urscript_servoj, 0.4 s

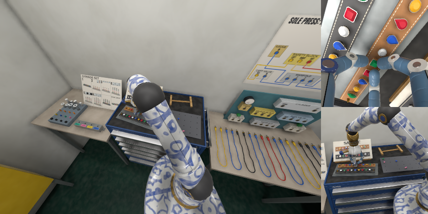R joints -37 39 -22 85 16 59 42, 546 202 996, 0 0 -100, 86 -50 0, 15, tips 0 -20 141, 12 6 139, -12 7 139. Torso joints 581. Base. Camera 18 138 1604, 66 -11 -74, -17 -99 0
servoj([-0.6473, 0.6764, -0.3791, 1.4832, 0.2721, 1.0296, 0.7327])
rq_move(228)
set_thumb([0.000, -0.020, 0.141])
set_index([0.012, 0.006, 0.139])
set_middle([-0.012, 0.007, 0.139])
set_torso([0.581])
set_base([0.000, 0.000, 0.0000])

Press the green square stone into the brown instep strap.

servoj([-0.6902, 0.6058, -0.3918, 1.4177, 0.2372, 1.1612, 0.7959])
rq_move(57)
set_thumb([0.000, -0.062, 0.146])
set_index([0.054, 0.032, 0.147])
set_middle([-0.055, 0.031, 0.146])
set_base([0.000, 0.000, -0.0001])
